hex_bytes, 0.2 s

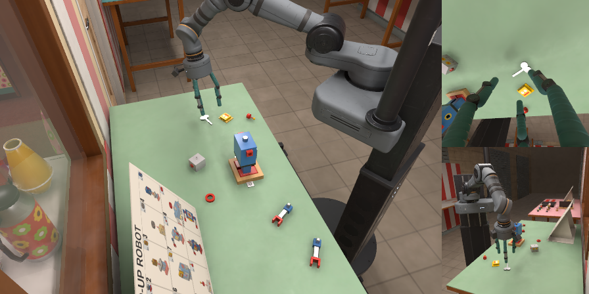R -75 800 1033, 17 97 -18, -61 25 75, 80. Base. Camera 881, -2 71 71, 100 3 0

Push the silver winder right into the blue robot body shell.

7E894A85462C8498AC7F6800800800
